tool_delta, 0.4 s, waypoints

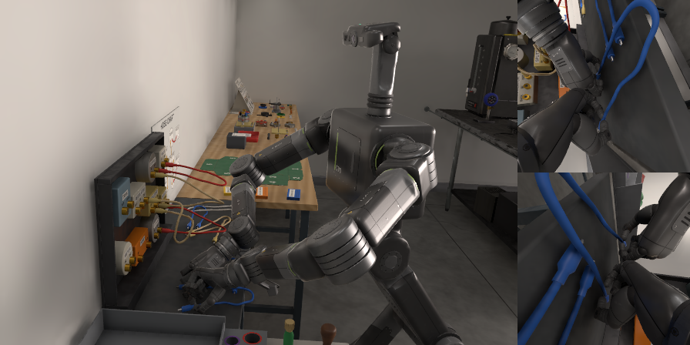R -167 691 1122, -70 70 17, -24 0 -97, 10, tips 17 29 106, 18 65 108, 6 43 74, -10 41 66, -21 39 59. L -138 669 1004, -63 70 -34, 47 0 -88, 0, tips 17 -37 106, 19 -56 108, 7 -45 63, -10 -43 56, -22 -42 51. Base. Camera 1513, 1 29 96, 100 -4 0

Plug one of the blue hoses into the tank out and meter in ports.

R505500504500500500501t500500500i500500500m500500500r500500500l500500499 L500500500500500500501t501494497i501507497m500500501r500500500l501501500 B500500500
